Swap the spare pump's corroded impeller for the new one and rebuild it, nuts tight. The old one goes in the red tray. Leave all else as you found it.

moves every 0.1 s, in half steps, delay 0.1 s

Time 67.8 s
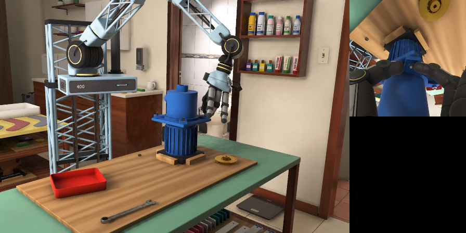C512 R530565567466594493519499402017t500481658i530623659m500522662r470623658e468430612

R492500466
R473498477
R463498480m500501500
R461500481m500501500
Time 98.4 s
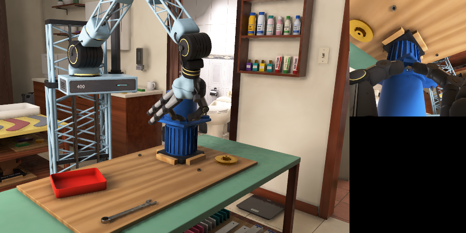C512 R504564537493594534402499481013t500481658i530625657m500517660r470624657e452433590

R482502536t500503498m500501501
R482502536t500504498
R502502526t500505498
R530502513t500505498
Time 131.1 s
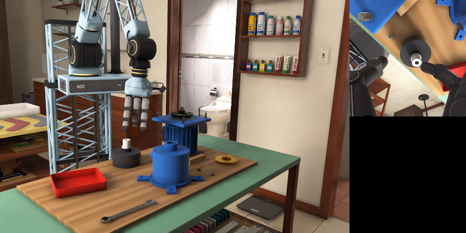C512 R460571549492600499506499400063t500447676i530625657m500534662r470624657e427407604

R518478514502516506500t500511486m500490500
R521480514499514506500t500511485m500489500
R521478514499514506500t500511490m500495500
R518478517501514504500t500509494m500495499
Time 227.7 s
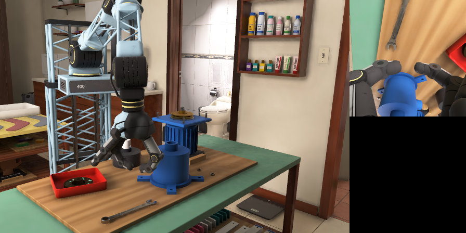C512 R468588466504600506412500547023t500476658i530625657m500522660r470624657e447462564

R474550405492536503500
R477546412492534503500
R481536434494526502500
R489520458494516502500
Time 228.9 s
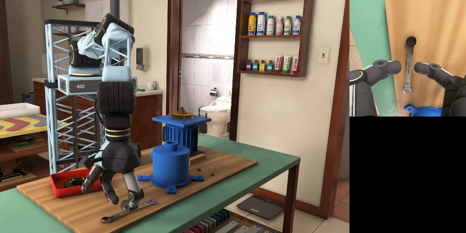C512 R461602443501600499430502572023t500476658i530625657m500522660r470624657e441490551

R492530503500502500500
R494524502
R498518501
R500512500
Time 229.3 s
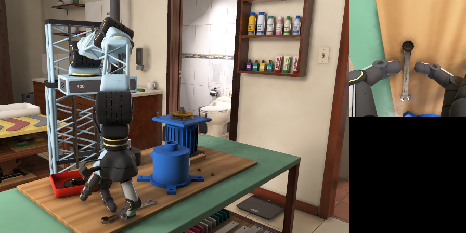C512 R460607444501600499431501572023t500476658i530625657m500522660r470624657e441493550

R500508500
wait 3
R500504500
R500506500t500499500
hold
Rt500499500m500501501
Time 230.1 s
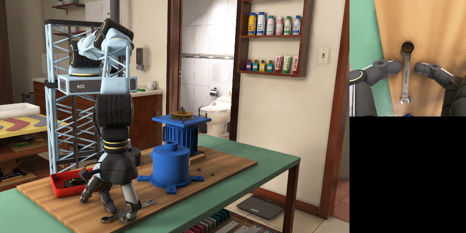C512 R460609444501600499431501572023t500475658i530625657m500522659r470624657e441494550

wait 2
Rt500503500m500498501
Rt500505500m500496501
hold
Rt500504500m500496501
Rm500496501
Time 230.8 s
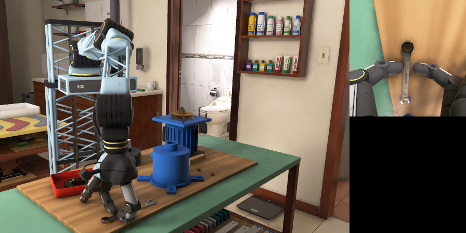C512 R460609444501600499431501572016t500479657i530625657m500519659r470624657e441494550

Rt500503501m500496501
Rt500503500m500496501
Rt500503500m500496501
Rt500504500m500496501
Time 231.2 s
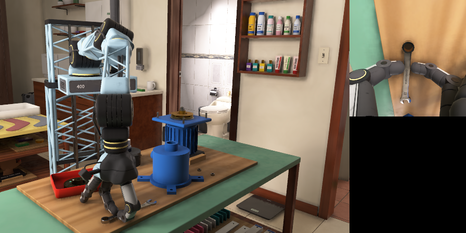C512 R460609444501600499431502572009t500482658i530625657m500515660r470624657e441494550

Rm500496501
Rt500500499i500499501m500498499r500499501
Rt500501498i500496503m500496497r500495504
Ri500495505r500494505
R500500500t500503499i500494505m500495499r500493506
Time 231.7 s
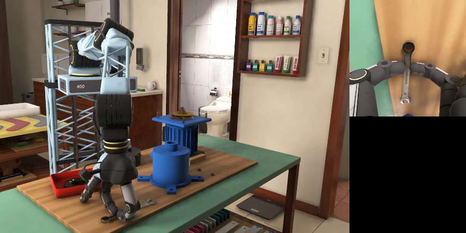C512 R460609444501600499431501572007t500483657i530623658m500513659r470623658e441494550

Ri500492506
R502500499i500494505r500493505
R502500499i500494505r500493505
R502498499i500493505m500496498r500493505
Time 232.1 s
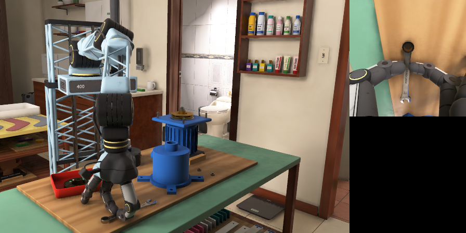C512 R460608444501600500431501572005t500484658i530619661m500512660r470618662e441495550

R500490500t500503499i500495504
R500480500i500497502m500495498
R502472499i500496502
R502466499
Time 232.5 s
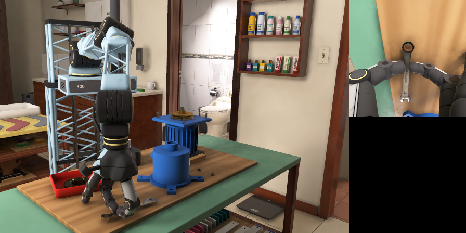C512 R460606444501600499431501572005t500484658i530615665m500512660r470613666e441493550

R500470500t500504498i500496503m500494497r500497502
R498478501t500505497i500496503m500493496r500495503
R500486500t500506497i500495504m500492495r500494504
Ri500494504m500491495r500494504
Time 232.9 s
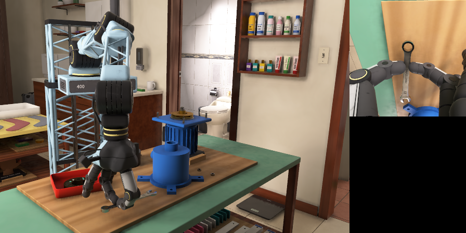C512 R460600444501600499431502572005t500484658i530610668m500512660r470609668e441489551

Rt500507497i500494503m500490495r500494504
Rt500507496m500490494r500494503
Ri500495502m500489494r500494503
R503492510500494500500i500494503r500495503
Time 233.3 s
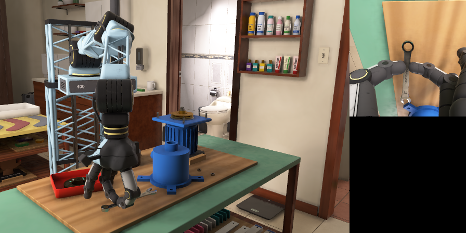C512 R460600444501600499431501572004t500484658i530603672m500512660r470602673e441488551

R509480526500482500500i500494503r500495503
R517460547500466500500i500494503m500490494r500495502
R523444568500450500500r500497501
R527434580500442500500t500506496r500498501
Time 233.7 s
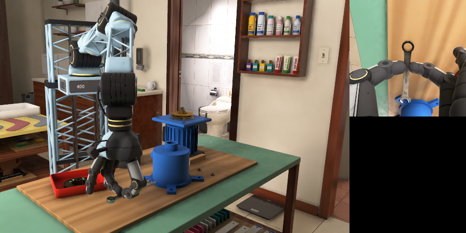C512 R462595450502600499419502559004t500484658i530597675m500512660r470596676e444480555

R529430586500438500500m500491495
R529430586503438500500
R530430585503438500500r500499500
R529432583503438500500i500499501
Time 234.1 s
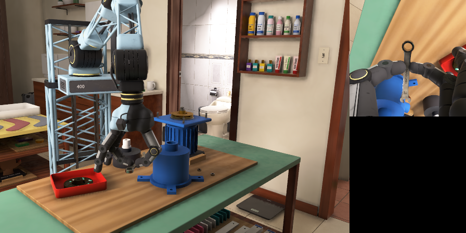C512 R468580468502600499402502519004t500484658i530596676m500512660r470595676e446456566

R529432583503438500500
R529432586503438500500
R529434586503440500500
R532440586501440502500
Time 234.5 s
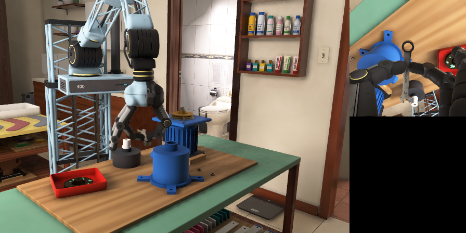C512 R475567486502600501404502474004t500484658i530595676m500512660r470595676e444438578

R536446585501440502500
R538454589503440500500
R541462592503440500500
R544472592503442500500
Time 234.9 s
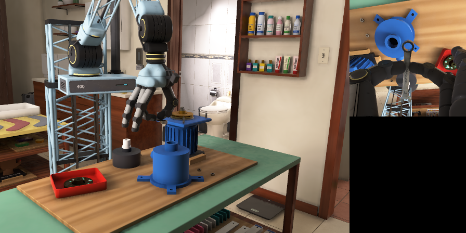C512 R482556504501600501424502435004t500484658i530595677m500512660r470595676e441424590

R546478593502442503500
R549484596501444502500
R550490597503444500500
R551496599503444500500
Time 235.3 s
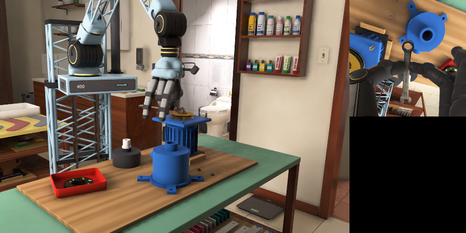C512 R492552524500600502457502410004t500484658i530595677m500512660r470595676e440416600

R552498596501444502500
R553496598501444502500
R553494598501444502500
R554496599503444500500
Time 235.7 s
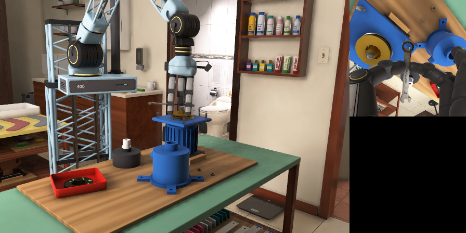C512 R503551544498600502497502400004t500484658i530595677m500512660r470595676e440412608

R554496599503444500500
R551498599501444502500
R550498597500444500500
R553496598500444500500
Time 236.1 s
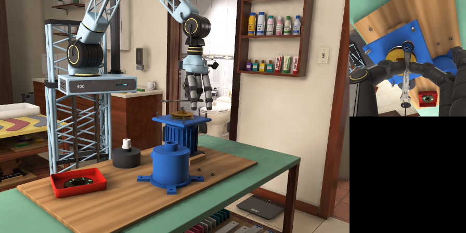C512 R515551564497600501538502407004t500484658i530595677m500512660r470595676e442409614

R551496599501444502500
R545506594501452502500
R528526581503468500500
R513536558502482499500
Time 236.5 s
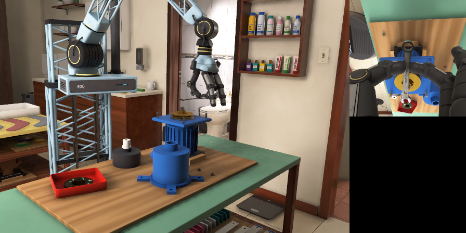C512 R525551584496600500569503427004t500484658i530595677m500512660r470595676e445409620

R504534529
R500522510
R497510500
hold
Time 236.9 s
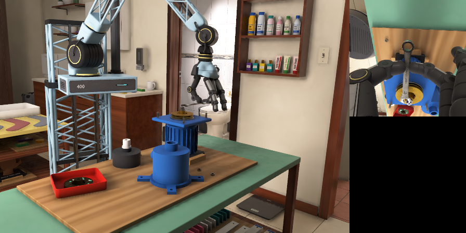C512 R526558590496600500572503431004t500484658i530595677m500512660r470595676e448410621

hold
R500500500
R500500497
R501500494
R501502492501502502500
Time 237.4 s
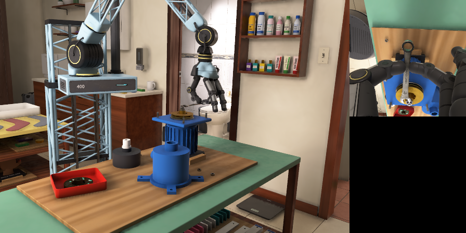C512 R526558590496600501572503431004t500484658i530595677m500512660r470595676e448411620

R502504489502502503500
R503502490
R502500493
hold
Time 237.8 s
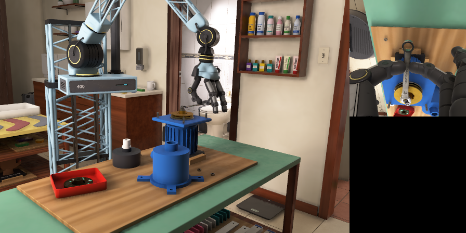C512 R526558588495600502572505430004t500484658i530595677m500512660r470595676e449412619

hold
R498500497
R492500493
R493500490
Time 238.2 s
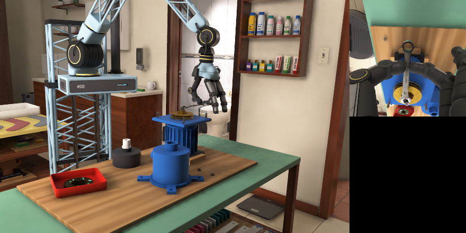C512 R526558587495600502572505430004t500484658i530595677m500512660r470595676e449412619

R494498492
R496498495
hold
hold
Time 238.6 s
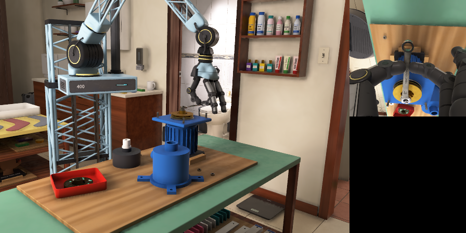C512 R525558586495600502572505430004t500484658i530595677m500512660r470595676e449412618

hold
R497500492505500506500
R495500486510500510500
R496500485508504507500
R502498489502508503500
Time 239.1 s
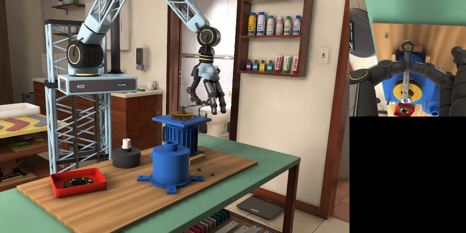C512 R524558585491599505571510431004t500484658i530595677m500512660r470595676e450414616

R514496482500524500500
R526500468500540500500
R529500456500552500500
R527498453500556500500
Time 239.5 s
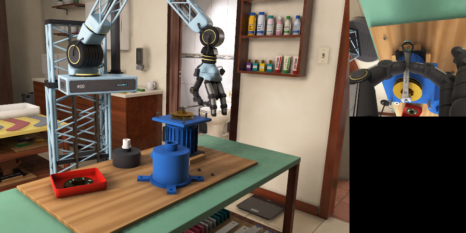C512 R527558581491599508559511420004t500484658i530595677m500512660r470595676e452416614

R522498449500556500500
R517500445499556498500
R511500444497556500500
R507498445498556501500
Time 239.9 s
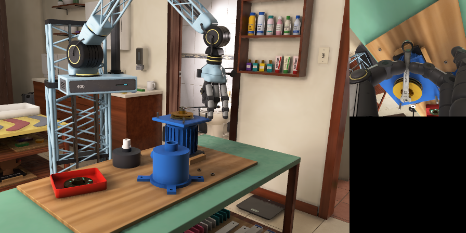C512 R532558570495599511522511403004t500484658i530595677m500512660r470595676e455420611

R501500442500556500500
R496498441499558498500
R490498443499558498500
R485498446500556500500
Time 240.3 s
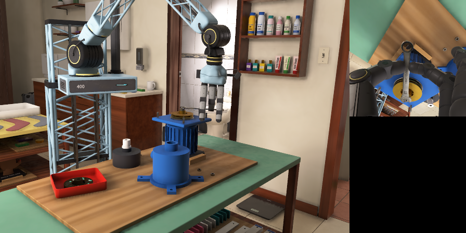C512 R532558559500599511481511402004t500484659i530595677m500511660r470595676e457423609

R479500446498556501500
R472498446498556501500
R467498449500558500500
R464500452500556500500
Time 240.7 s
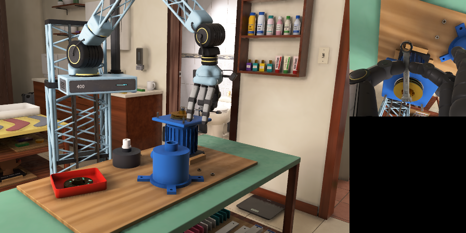C512 R528558549504599510444511418004t500483659i530595677m500511660r470595676e456423608

R466500461498548501500
R469498471498538501500
R468498474498534501500
R469500475500532500500
